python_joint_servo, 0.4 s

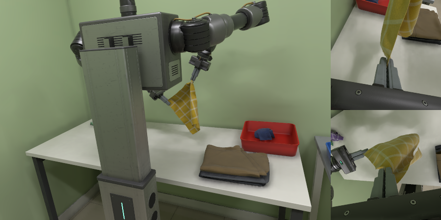R joints 103 35 -107 112 -53 15 -4, 482 -119 400, -6 43 -90, -9 -90 -42, 2. L joints 41 26 -45 93 -71 -6 38, 487 49 244, -2 -76 -65, -100 3 0, 2. Torso joints 930. Base. Camera -789 -499 636, 87 39 -30, 39 -92 -8
right.servo_j([1.805, 0.606, -1.860, 1.960, -0.922, 0.265, -0.073])
right.gripper.move(0.002)
left.servo_j([0.711, 0.461, -0.785, 1.620, -1.244, -0.105, 0.655])
left.gripper.move(0.002)
torso.move(0.930)
base.move(0.000, 0.000, 0.000)

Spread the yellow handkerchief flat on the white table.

right.servo_j([1.781, 0.563, -1.884, 1.963, -0.924, 0.176, -0.075])
right.gripper.move(0.004)
left.servo_j([1.001, 0.574, -1.032, 1.772, -1.318, -0.089, 0.948])
left.gripper.move(0.000)
